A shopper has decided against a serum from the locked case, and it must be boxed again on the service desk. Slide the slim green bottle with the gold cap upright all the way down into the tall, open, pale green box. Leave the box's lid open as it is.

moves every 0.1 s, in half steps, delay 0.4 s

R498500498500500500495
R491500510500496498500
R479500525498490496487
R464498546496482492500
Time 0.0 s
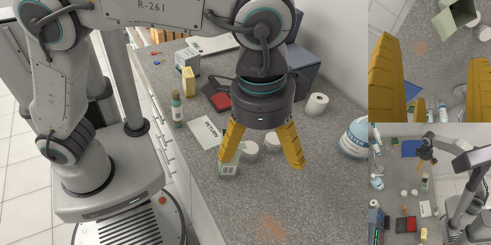C547 R532589315517598496526500597101e457532334

R453498562495474490487
R450498568495468488500
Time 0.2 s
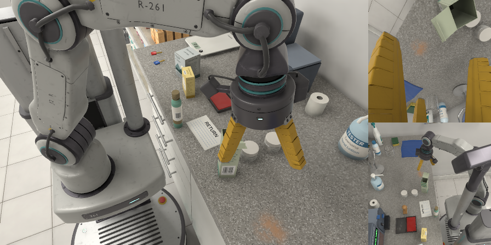C547 R532589315517598496526500597101e457532334

R455498566495468488490
R457500562495468488500
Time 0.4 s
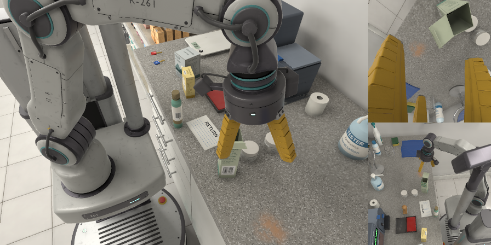C547 R529589319519598496521500598090e454531335

R459500558495468488491
R461500558495468486500
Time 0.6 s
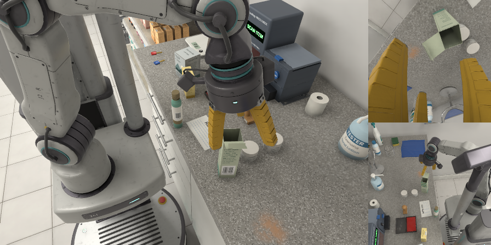C547 R524589326524597496510502599082e445528338

R463500556495468488491
R463500554495468488500
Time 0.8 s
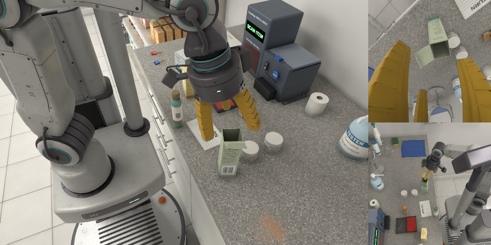C547 R519589333529596497498504600075e437526341

R463500554497468488491
R463500554497468488500
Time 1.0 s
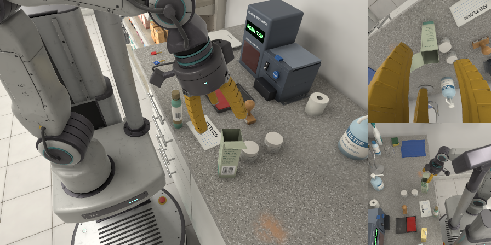C547 R514589339535594499486507599069e429526342

R463502554497468490492
R463502554497466490500
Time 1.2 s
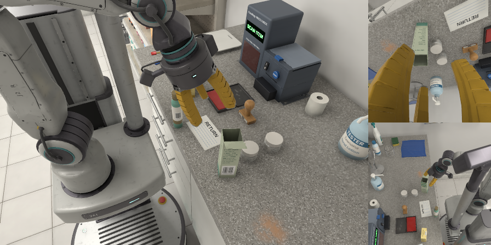C547 R511589345539592501474510596063e422526342

R463502554497466490500
R463502554497466490500
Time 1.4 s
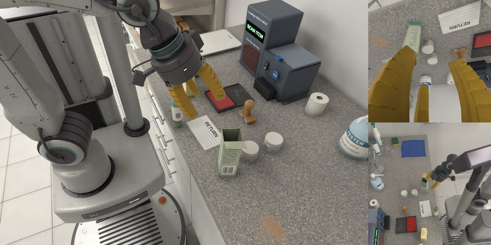C547 R507590350544590504463513592057e416526341

R463504554499466490500
R463508556498466492500
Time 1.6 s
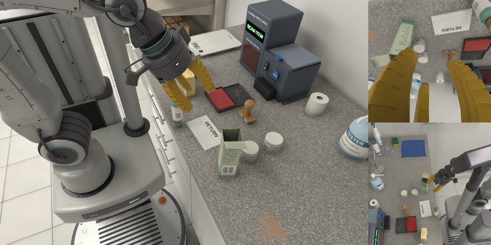C547 R503590356546588508453517587052e411527340

R463514558498466494500
R469524556498468496500
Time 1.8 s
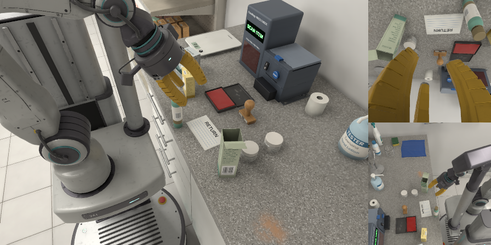C547 R499590362549586513443521580052e406528337

R475534553498472498500
R484538541498480500500
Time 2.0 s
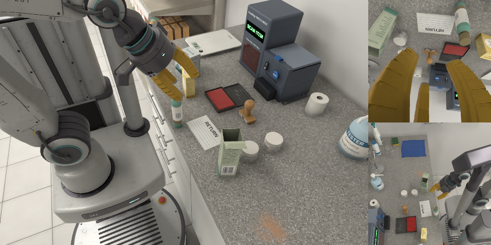C547 R495591367550585518434524571052e403529335

R493536524500490500500
R497524512
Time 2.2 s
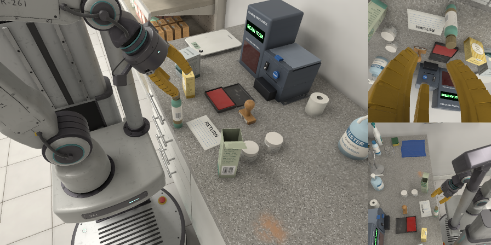C547 R492593373550584523426526562052e402529332

R498510504
hold
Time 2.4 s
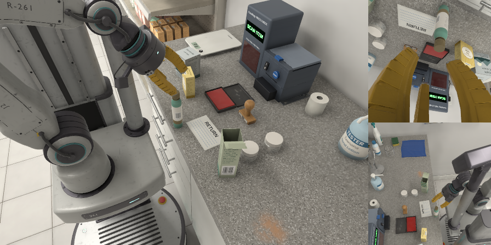C547 R490597378548584527421528555052e404529330

hold
hold
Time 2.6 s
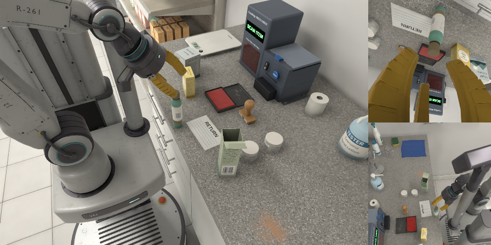C547 R490600380547584528420528552052e406528331

hold
hold
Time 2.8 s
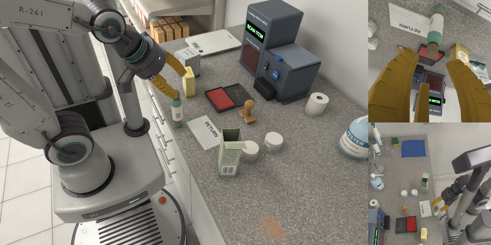C547 R489601381547584528419528552052e407528331

R498498496
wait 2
R500502498500500500494
R502514500
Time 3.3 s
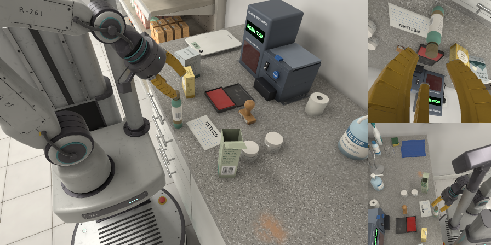C547 R489601381547584528419527553052e407528331

R506528500500500500489
R510536503
R510536503500500500487
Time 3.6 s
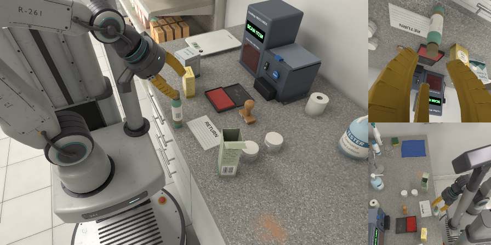C547 R489601381547584528419527553052e407528331

R506526500
R502516498500500498479
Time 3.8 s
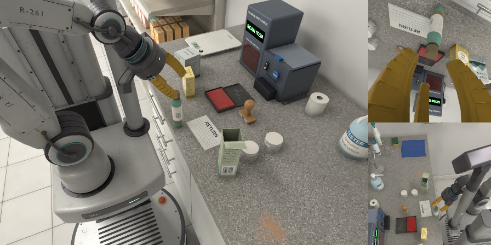C547 R489602381547584528419527552052e408528331

R500508498
R500504498500500500500
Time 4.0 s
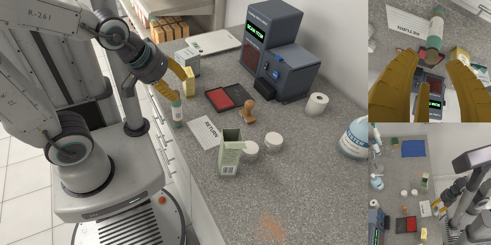C547 R491606382547584528419527552047e410527333

hold
hold
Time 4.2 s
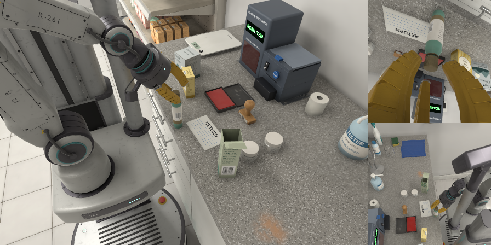C547 R492610382547584528419527552040e413527334

hold
R498486496
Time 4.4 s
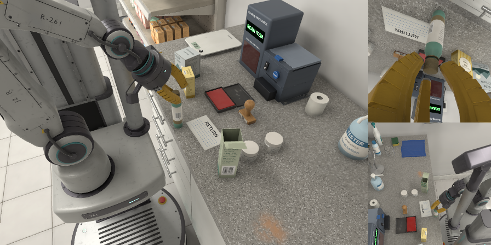C547 R492611382547583528419528552029e413527335

R498468496
R500444498
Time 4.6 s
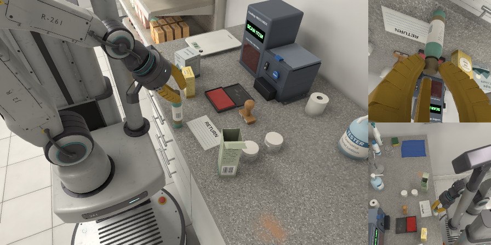C547 R492611382547584528419528552025e414527335

R500426498
R498412498
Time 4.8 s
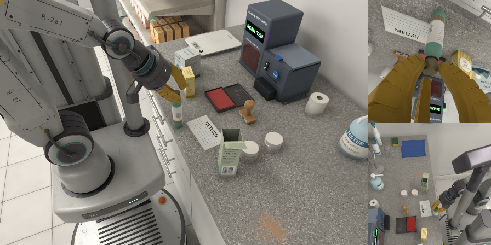C547 R492611382547584528419528552024e414527335

R500402496
R505398490500504500500
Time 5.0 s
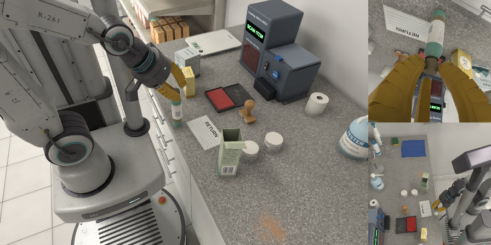C547 R492608382547584528419528552024e412527334

R511398483500508500500
R522404471500512500500
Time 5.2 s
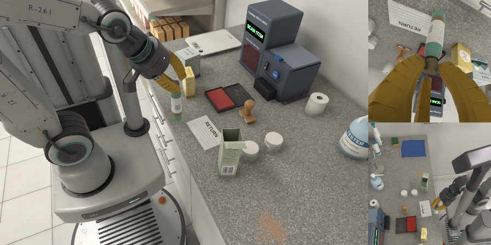C547 R492600382547584528419528552024e409528332

R530414456500518500500
R543430438500526498500
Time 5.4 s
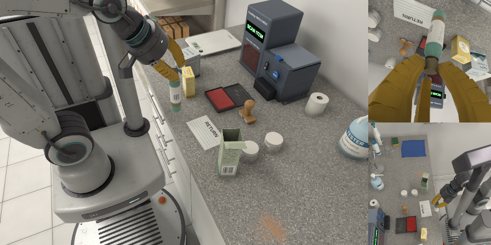C547 R492589382547584528419528552024e407528331

R554446425500530498500
R560468415500532500500
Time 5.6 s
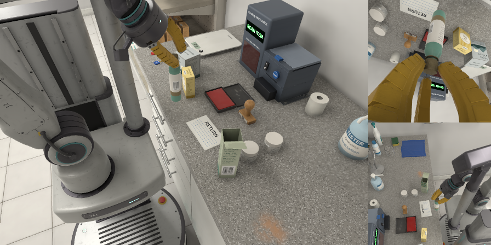C547 R493578381547584527421527554024e406528331

R565484407500534500500
R565494403500534498500
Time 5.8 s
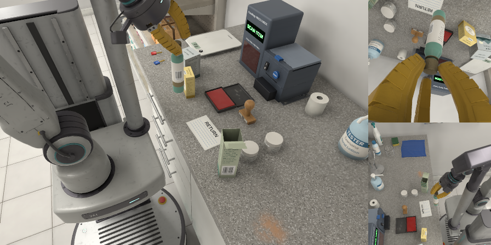C547 R496568377549584524424527559024e407528333

R565498403500532498500
R559502409498528498500
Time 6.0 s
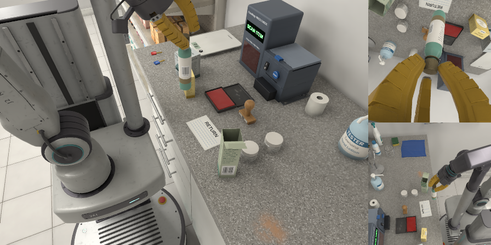C547 R501562370551584519431527567024e409527336

R552502417498522500500
R542506430498518498500
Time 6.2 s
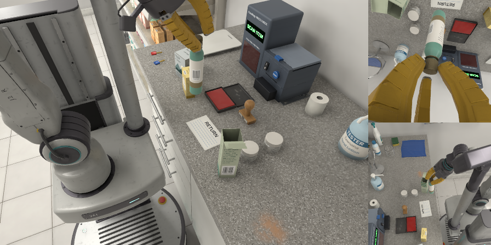C547 R508560362553584512440527575024e413526339

R533512446500514498500
R518516465500508498500
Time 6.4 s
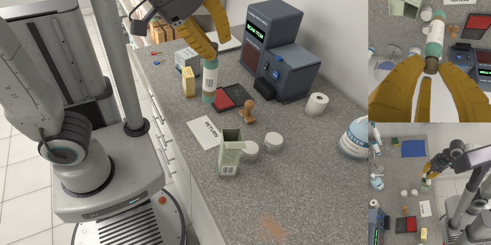C547 R515560353554584506449527582024e418526341

R507516480500504500500
R501510490
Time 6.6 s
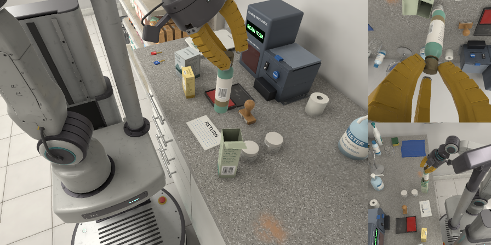C547 R521560345554584501456527586024e423526342

hold
hold
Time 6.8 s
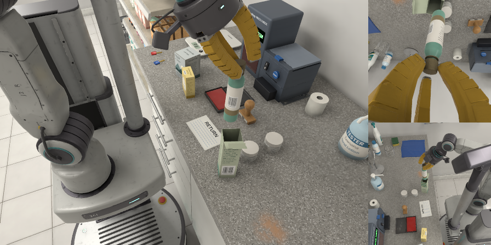C547 R524561340555584498461527588024e426525342

hold
R498510496
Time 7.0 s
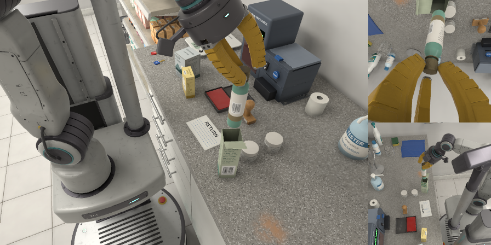C547 R526563338555584497462528588024e427525342

R498520496
R498524496
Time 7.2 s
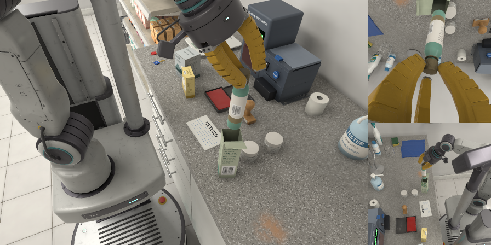C547 R526563338555584497462528588024e427525342

R498522494
R498524494
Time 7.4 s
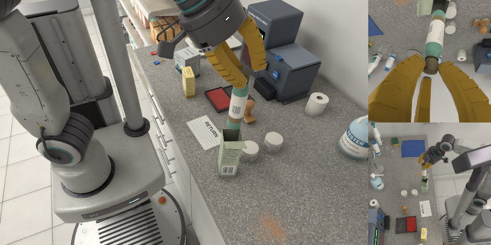C547 R526563337555584497462528588024e427525342

R498530496
R498534498
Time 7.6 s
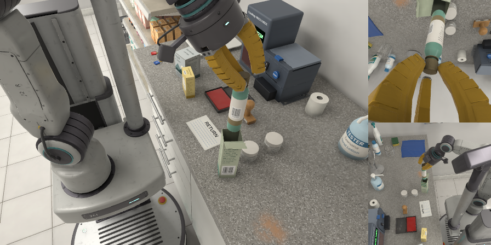C547 R526566337555584497462528588024e427525342

R498538498
R498548498
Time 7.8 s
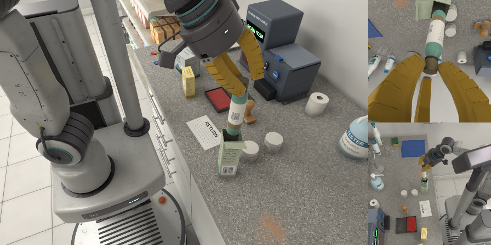C547 R526568337555584497462528588024e426525342

R496560496
R496570496
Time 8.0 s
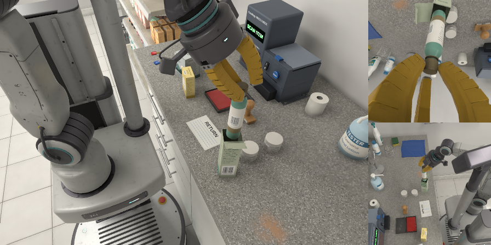C547 R526572337555584497462528588024e426525342

R496572498
R498566498
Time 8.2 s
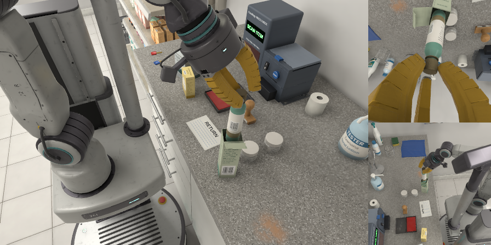C547 R526576337555584497462528588024e426525342

R498554498
R498536498
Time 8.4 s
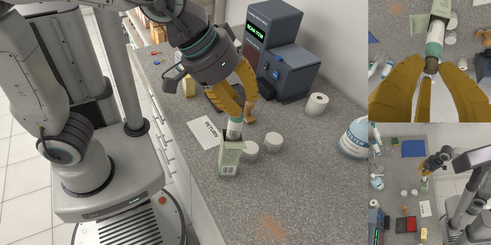C547 R526582337555584497462528588024e426525342

R496520498
R498508498
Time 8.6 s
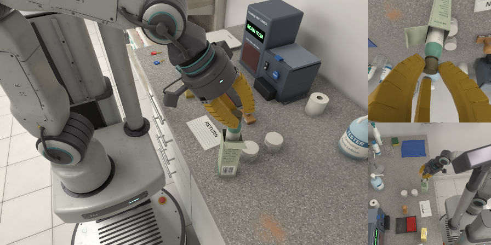C547 R526591337555584497462528588024e427525342

R498502496
hold
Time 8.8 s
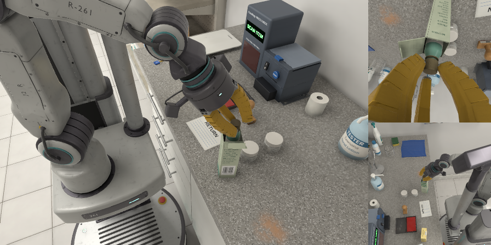C547 R526597337555584497462528588024e429526342

hold
R498500498500500500514
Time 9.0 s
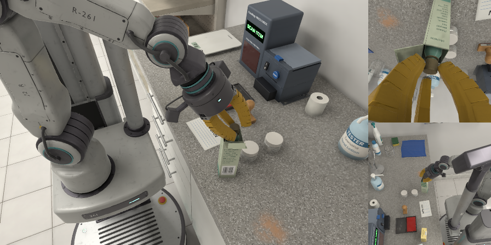C547 R525599337555584497462528588024e429526342

R498500498500500500506
hold
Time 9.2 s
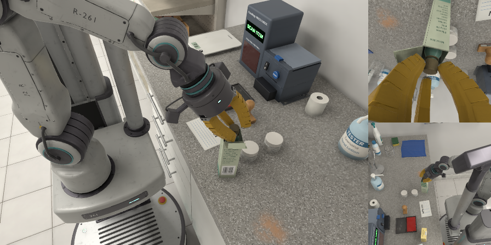C547 R525600337555584497462528588024e430526342

hold
hold
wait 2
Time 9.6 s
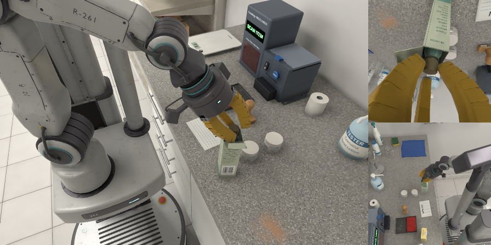C547 R525600337555584497462528588024e430526342

hold
hold
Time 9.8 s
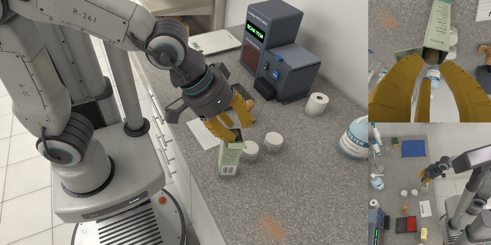C547 R525600337555584497462528588033e430526342

hold
R498496498500500500503
